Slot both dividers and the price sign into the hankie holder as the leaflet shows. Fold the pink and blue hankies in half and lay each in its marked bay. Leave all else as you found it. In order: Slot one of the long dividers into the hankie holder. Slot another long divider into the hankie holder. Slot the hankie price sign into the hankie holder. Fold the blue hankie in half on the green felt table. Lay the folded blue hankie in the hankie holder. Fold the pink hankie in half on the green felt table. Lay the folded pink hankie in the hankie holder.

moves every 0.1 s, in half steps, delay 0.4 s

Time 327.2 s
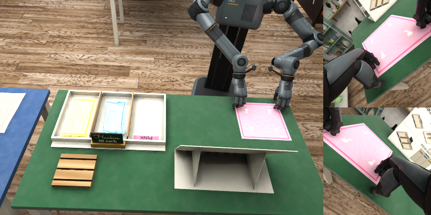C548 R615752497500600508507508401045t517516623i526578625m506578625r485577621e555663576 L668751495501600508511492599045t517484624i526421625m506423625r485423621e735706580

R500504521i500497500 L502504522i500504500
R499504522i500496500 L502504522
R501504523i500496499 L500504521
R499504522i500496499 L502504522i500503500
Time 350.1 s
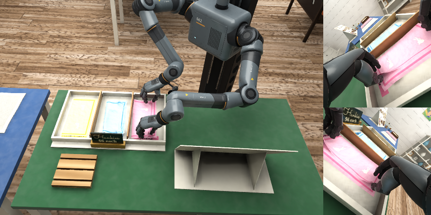C548 R494747489491600499401491490023t516527623i525566624m506566624r486567621e484649555 L492746435492600501599508493021t517472623i525434624m506434625r486434621e605705459

R497432501499500502500 L500434500
R503416499500500504500e506452522 L503416499501500503500
R507408499501500507500e513446521 L506406501502500505500
R506408501501500507500e513450521 L509408500501500507500
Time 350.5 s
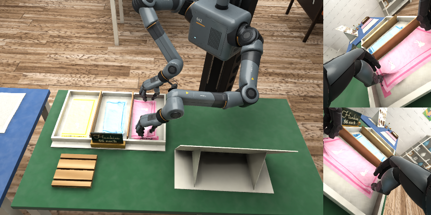C548 R493742489492600499401492490023t516527623i525566624m506566624r486567621e483645557 L492742435492600501599508494021t517472623i525434624m506434625r486434621e604704458

R506422501499500506500 L506422501
R503440499500500504500 L503440499500500504500
R500466500 L500468500
R500486500
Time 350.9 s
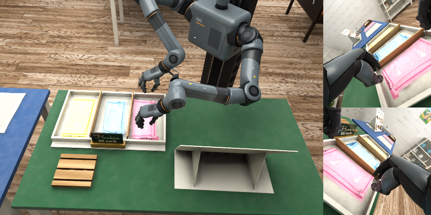C548 R493728489490600499401490489023t516527623i525566624m506566624r486567621e484636562 L492727435490600501599510493021t517472623i525434624m506434625r486434621e605698456

L500498500
L500500500
hold
hold
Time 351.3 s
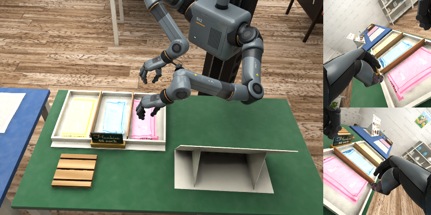C548 R494712489486599498402486489023t516527623i525566624m506566624r486567621e486630565 L493712436486599501599514493022t517472623i525434624m506434625r486434621e605694454

hold
hold
hold
hold
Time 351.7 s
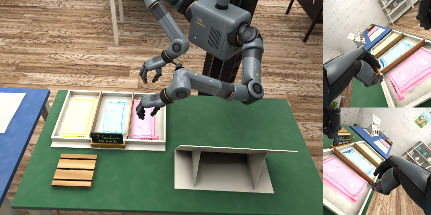C548 R494712489486599499402486489023t516527623i525566624m506566624r486567621e486630565 L493711435486599501599514493022t517472623i525434624m506434625r486434621e605694454

hold
hold
hold
hold
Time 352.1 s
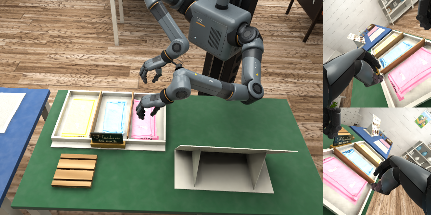C548 R494712489486599499402486489023t516527623i525566624m506566624r486567621e486630565 L493711435486599501599514493022t517472623i525434624m506434625r486434621e605694454

hold
hold
R500500500
done
